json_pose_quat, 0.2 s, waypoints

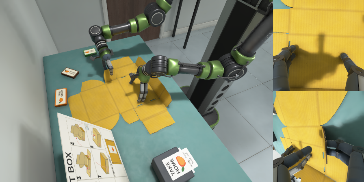R 628 -126 47, -2 52 -85, 3 -85 -52, 31, tips 0 -24 130, 12 24 131, -12 24 131. L 534 20 19, 35 2 -94, -1 -100 -3, 122, tips 0 70 146, 12 -67 147, -12 -70 146. Base. Camera 771 521 714, -27 -56 -78, -91 41 2
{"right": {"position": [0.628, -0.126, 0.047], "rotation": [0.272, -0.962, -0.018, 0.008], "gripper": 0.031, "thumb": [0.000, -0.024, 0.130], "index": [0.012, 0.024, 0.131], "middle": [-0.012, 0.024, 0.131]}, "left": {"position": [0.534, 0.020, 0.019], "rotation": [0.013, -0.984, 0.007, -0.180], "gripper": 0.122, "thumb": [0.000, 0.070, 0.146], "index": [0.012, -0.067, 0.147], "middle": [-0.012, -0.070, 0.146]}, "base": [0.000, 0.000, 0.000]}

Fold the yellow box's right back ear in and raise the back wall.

{"right": {"position": [0.627, -0.083, 0.056], "rotation": [0.258, -0.966, -0.019, 0.009], "gripper": 0.030, "thumb": [0.000, -0.025, 0.129], "index": [0.012, 0.022, 0.130], "middle": [-0.012, 0.023, 0.130]}, "left": {"position": [0.531, 0.021, 0.006], "rotation": [0.016, -0.984, 0.010, -0.177], "gripper": 0.107, "thumb": [0.000, 0.067, 0.147], "index": [0.012, -0.068, 0.147], "middle": [-0.012, -0.058, 0.149]}, "base": [0.000, 0.000, -0.001]}
